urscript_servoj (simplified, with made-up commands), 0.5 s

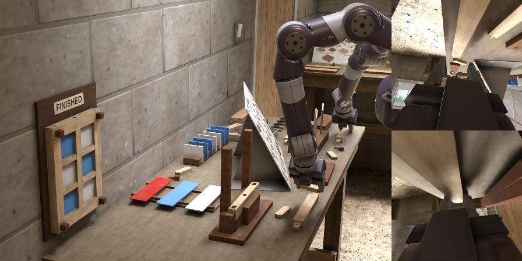R joints 56 97 6 42 -90 24 -60, 326 -742 20, -4 -67 -75, 100 -5 0, 30. L joints 16 60 34 101 91 40 -23, 308 110 73, 0 -67 -74, 100 0 0, 56. Torso joints 854. Base. Camera 6 1791 710, 35 -89 -27, -93 -37 1
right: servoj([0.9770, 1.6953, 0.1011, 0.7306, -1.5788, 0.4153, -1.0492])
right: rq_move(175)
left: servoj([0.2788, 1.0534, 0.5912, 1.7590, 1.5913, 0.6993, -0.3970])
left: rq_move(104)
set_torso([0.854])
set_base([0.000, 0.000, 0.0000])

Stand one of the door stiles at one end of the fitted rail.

right: servoj([0.9435, 1.1894, 0.5180, 0.9911, -1.9421, 0.4442, -0.6257])
right: rq_move(204)
left: servoj([0.2849, 1.0352, 0.5936, 1.7718, 1.5819, 0.6991, -0.3928])
set_base([0.000, 0.000, -0.0001])
